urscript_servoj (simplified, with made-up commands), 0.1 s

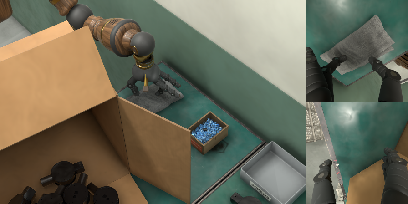R joints 45 21 53 15 -100 -103, 661 -452 819, 0 0 -100, 0 100 0, 126, tips 0 -75 145, 23 74 147, 0 74 147, -23 74 147. L joints 27 17 84 16 -110 43, 585 360 807, 1 0 -100, -71 -71 -1, 54, tips 0 39 145, 23 -103 129, 0 -32 147, -23 -102 129. Torso joints 726. Camera 1477 -308 2166, -49 38 -79, 66 75 -6
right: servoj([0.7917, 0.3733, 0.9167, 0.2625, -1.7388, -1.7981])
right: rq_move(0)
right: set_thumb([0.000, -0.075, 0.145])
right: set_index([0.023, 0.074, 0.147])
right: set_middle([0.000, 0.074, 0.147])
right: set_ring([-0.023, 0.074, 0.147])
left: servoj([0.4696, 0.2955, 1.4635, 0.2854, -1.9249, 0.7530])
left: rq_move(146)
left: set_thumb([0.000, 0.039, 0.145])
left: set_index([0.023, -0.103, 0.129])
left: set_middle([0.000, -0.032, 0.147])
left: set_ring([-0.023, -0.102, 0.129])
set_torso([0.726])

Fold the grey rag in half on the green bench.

left: servoj([0.4505, 0.2941, 1.4936, 0.2825, -1.9295, 0.6208])
left: rq_move(181)
left: set_thumb([0.000, 0.027, 0.145])
left: set_middle([0.000, -0.026, 0.147])
left: set_ring([-0.023, -0.103, 0.129])
